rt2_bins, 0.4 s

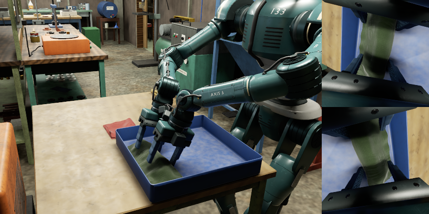R 532 -25 32, 36 6 -93, 93 -5 36, 69. L 533 72 33, 36 -11 -93, -93 8 -37, 69. Base. Camera 891 757 518, -43 -83 -37, -89 45 2

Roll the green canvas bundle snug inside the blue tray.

0 126 128 129 128 117 128 109 125 128 130 127 118 128 108 128 128 128
